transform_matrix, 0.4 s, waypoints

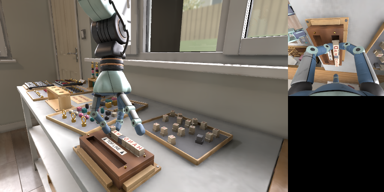R 388 17 819, -11 -16 -98, 83 -56 0, 80, tips 0 -16 146, 14 8 147, -97 56 127. Base. Camera 183 -297 1003, 69 68 -25, 71 -71 2
matrix: 0.550 0.828 -0.112 0.388 0.812 -0.561 -0.161 0.017 -0.196 -0.002 -0.981 0.819; gripper: 0.080; thumb: 0.000 -0.016 0.146; index: 0.014 0.008 0.147; middle: -0.097 0.056 0.127
base: 0.000 0.000 0.000

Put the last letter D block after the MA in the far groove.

matrix: 0.568 0.823 0.013 0.385 0.819 -0.564 -0.107 0.012 -0.081 0.071 -0.994 0.816; gripper: 0.066; thumb: 0.000 -0.013 0.146; index: 0.012 0.005 0.146; middle: -0.098 0.056 0.126
